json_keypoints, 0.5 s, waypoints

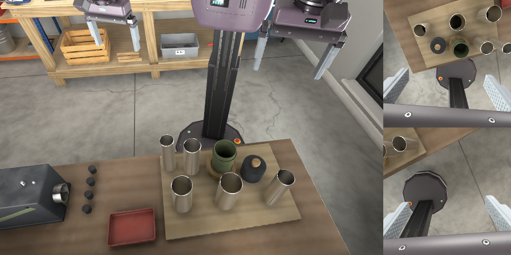R 409 -296 496, 0 0 -100, 0 -100 0, 110. L 535 153 584, 0 0 -100, 0 -100 0, 110. Base. Camera 948 44 860, -61 -13 -78, -22 97 2
{"right": {"points": [409.2, -296.4, 615.8, 408.8, -231.1, 496.0, 408.7, -361.1, 495.6]}, "left": {"points": [535.3, 152.6, 703.5, 534.9, 88.1, 583.3, 534.9, 218.1, 583.7]}, "base": [0.0, 0.0, 0.000]}

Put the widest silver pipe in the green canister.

{"right": {"points": [407.5, -295.2, 617.0, 407.2, -229.9, 497.2, 407.2, -359.9, 496.9]}, "left": {"points": [533.5, 154.2, 704.6, 533.2, 89.4, 584.5, 533.2, 219.4, 584.7]}, "base": [43.9, -85.9, -0.002]}
